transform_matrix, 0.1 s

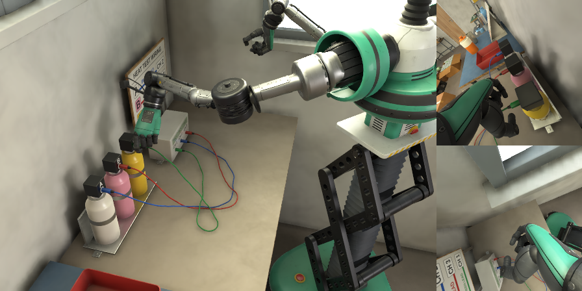R 563 139 381, 41 69 -59, 7 -67 -74, 14, tips 17 26 106, 17 68 108, 7 43 74, -10 40 66, -21 39 60. L 397 652 217, 17 4 -99, 76 -64 10, 23, tips 16 -21 107, 16 -74 108, 6 -44 68, -10 -41 60, -22 -41 54. Base. Camera -610 951 989, 69 -40 -60, -50 -86 0
right matrix: 0.908 0.069 0.413 0.563 -0.264 -0.671 0.692 0.139 0.326 -0.738 -0.591 0.381; gripper: 0.014; thumb: 0.017 0.026 0.106; index: 0.017 0.068 0.108; middle: 0.007 0.043 0.074; ring: -0.010 0.040 0.066; little: -0.021 0.039 0.060
left matrix: 0.632 0.757 0.166 0.397 0.763 -0.645 0.037 0.652 0.135 0.104 -0.985 0.217; gripper: 0.023; thumb: 0.016 -0.021 0.107; index: 0.016 -0.074 0.108; middle: 0.006 -0.044 0.068; ring: -0.010 -0.041 0.060; little: -0.022 -0.041 0.054
base: 0.000 0.000 0.000

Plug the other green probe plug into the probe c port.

right matrix: 0.908 0.070 0.414 0.563 -0.264 -0.672 0.692 0.139 0.326 -0.738 -0.591 0.381; gripper: 0.015; index: 0.017 0.067 0.108; ring: -0.010 0.041 0.065
left matrix: 0.632 0.757 0.164 0.378 0.764 -0.644 0.034 0.635 0.132 0.104 -0.986 0.237; gripper: 0.033; thumb: 0.015 -0.015 0.109; index: 0.015 -0.080 0.109; middle: 0.007 -0.044 0.073; ring: -0.010 -0.041 0.065; little: -0.021 -0.040 0.057
